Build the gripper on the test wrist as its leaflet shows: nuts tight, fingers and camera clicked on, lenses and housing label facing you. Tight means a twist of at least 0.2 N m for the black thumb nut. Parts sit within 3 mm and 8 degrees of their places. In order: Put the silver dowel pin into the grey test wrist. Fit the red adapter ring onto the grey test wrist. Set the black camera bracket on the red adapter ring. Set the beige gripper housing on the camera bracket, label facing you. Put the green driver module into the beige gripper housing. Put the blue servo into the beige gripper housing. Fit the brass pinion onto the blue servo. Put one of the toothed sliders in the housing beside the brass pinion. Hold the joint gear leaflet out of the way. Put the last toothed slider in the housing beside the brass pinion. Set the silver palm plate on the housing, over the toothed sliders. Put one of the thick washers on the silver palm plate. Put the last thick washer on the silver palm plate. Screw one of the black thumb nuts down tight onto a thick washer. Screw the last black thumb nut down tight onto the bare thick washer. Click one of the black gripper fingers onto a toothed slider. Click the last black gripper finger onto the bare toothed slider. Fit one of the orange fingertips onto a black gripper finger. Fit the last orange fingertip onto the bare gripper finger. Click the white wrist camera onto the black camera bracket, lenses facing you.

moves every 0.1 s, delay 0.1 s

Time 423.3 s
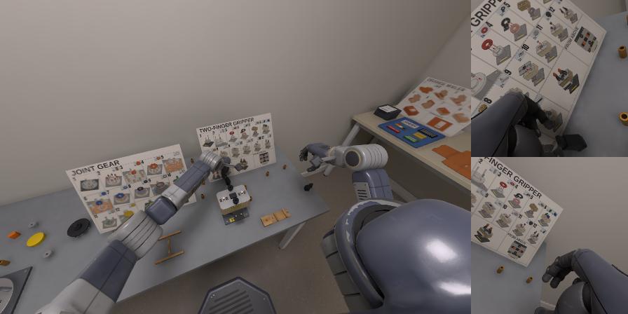C546 R571617355496599517484483597036t515522624i524572626m506572625r490540566l479539560e593616260 L488657374500600499475499403019t515477625i515430625m506456575r490460566l479461560e437603283 E480546

L499512499
L499512499
L500512498
L500511498
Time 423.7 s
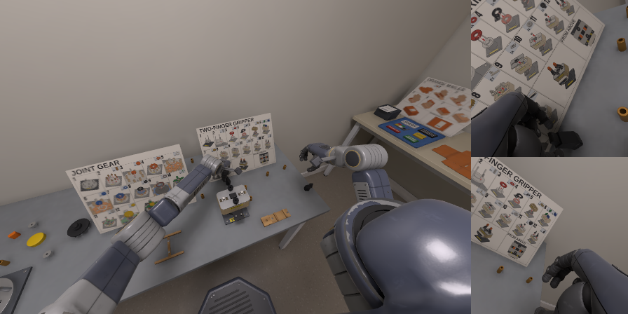C546 R571617355496599517484483597036t515522624i524572626m506572625r490540566l479539560e593616260 L487663374500600499475499403019t515477625i515429626m506456574r490460566l479461560e439604283 E480546

L499509499
L499505499
hold
hold
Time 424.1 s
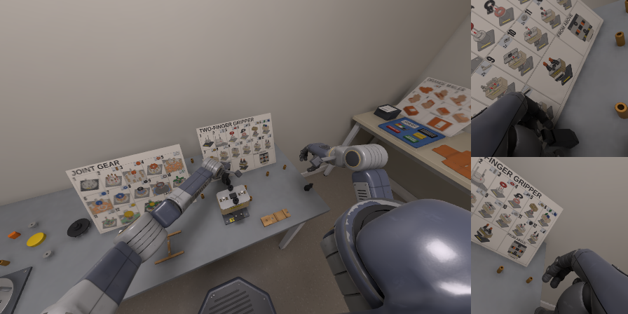C546 R571617355496599517484483597036t515522624i524572626m506572625r490540566l479539560e593616260 L487667374500600499475499403019t515477625i515429626m506456574r490460566l479461560e440605282 E480546

hold
Lt500492500i499506500
hold
Li500506500
Lt500494500i501507500
Lt500494500i501507500
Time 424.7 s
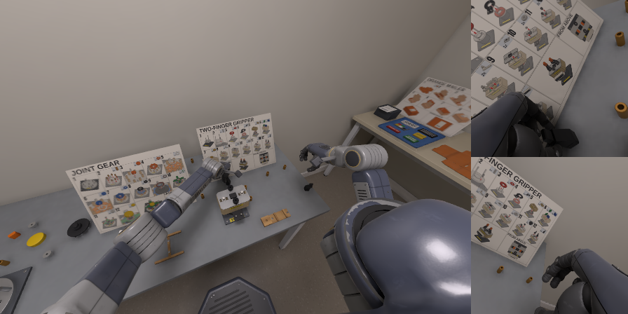C546 R571617355496599517484483597036t515522624i524572626m506572625r490540566l479539560e593616260 L487667374500600500475500403009t515470625i515435626m506457574r490460566l479461560e440605282 E480546

Lt500498499i500503499
Lt501493497i501507497m500500499r500500499l500500499
Lt502487495i502513495m500500497r500500497l501500497
Lt502482494i503516494
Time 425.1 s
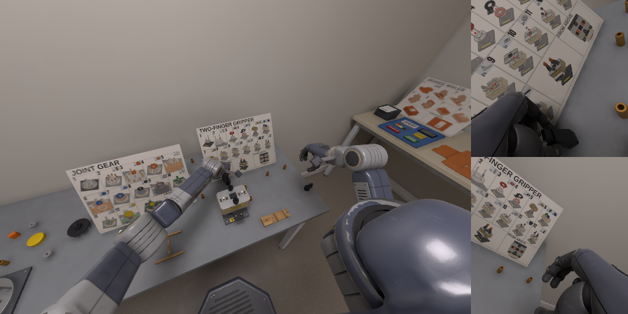C546 R571617355496599517484483597036t515522624i524572626m506572625r490540566l479539560e593616260 L487667374500600500475500403007t515469625i515437626m506456574r490460566l479461560e440605282 E480546

Lm500500497r500500497
Lm500500497r500500497l501500497
Li502515495m500500497
Lm500500497r500500497
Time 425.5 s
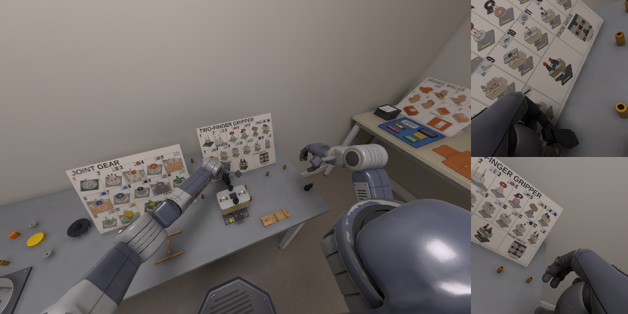C546 R571617355496599517484483597036t515522624i524572626m506572625r490540566l479539560e593616260 L487667374500600500475500403006t515468624i516438625m506456571r490460562l479461557e440605282 E480546

Lm500500497r500500497l500500498
hold
L500495498m500500497r500499497l500499498
L500490498
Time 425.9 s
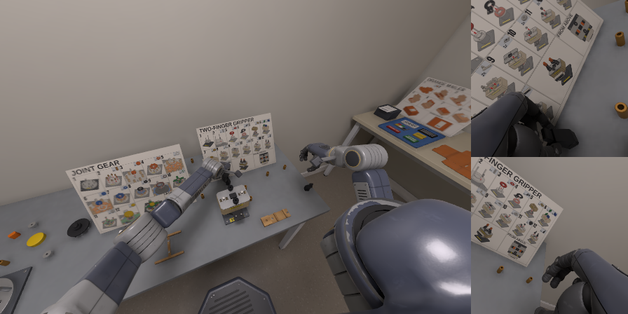C546 R571617355496599517484483597036t515522624i524572626m506572625r490540566l479539560e593616260 L487667374500600500475500403005t515468624i516438625m506456567r491460559l479461554e440605282 E480546

L499482498m500500497l500499499
L500471498501499500500
L502462493502497500500m500499498r499499499l500499499
L505458486502494499500e487499499
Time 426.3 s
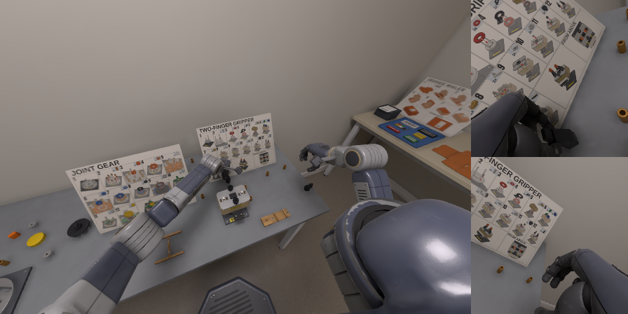C546 R571617355496599517484483597036t515522624i524572626m506572625r490540566l479539560e593616260 L488659374500600500475500403005t515468624i516438625m506456564r491459557l479460552e438604282 E480546

L509459477503490499500
L512463469505486500500r500499499l500499499
L514467464505484500500
L516469462506483500500
